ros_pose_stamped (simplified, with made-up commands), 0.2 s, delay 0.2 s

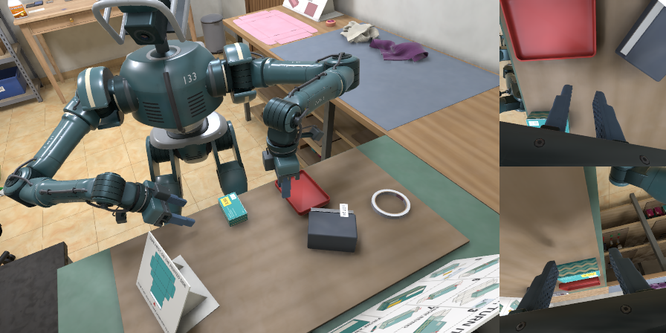R 410 -18 52, -15 65 -74, -98 -22 0, 66. L 458 237 115, 0 0 -100, 100 -3 0, 28. Base. Camera 1005 97 693, -74 9 -66, 20 98 -9
right_pose: {position: {x: 0.4104, y: -0.0176, z: 0.0518}, orientation: {x: -0.730, y: 0.583, z: 0.279, w: 0.223}}
right_gripper: {position: 0.0658}
left_pose: {position: {x: 0.4580, y: 0.2374, z: 0.1153}, orientation: {x: 0.719, y: 0.695, z: -0.001, w: 0.002}}
left_gripper: {position: 0.0280}
base: {forward: 0.0000, left: 0.0000, turn_left: 0.000}

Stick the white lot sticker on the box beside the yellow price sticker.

right_pose: {position: {x: 0.4103, y: -0.0176, z: 0.0517}, orientation: {x: -0.730, y: 0.583, z: 0.279, w: 0.223}}
left_pose: {position: {x: 0.4881, y: 0.3185, z: 0.1109}, orientation: {x: 0.416, y: 0.909, z: 0.002, w: 0.001}}
base: {forward: -0.0003, left: 0.0001, turn_left: 0.000}
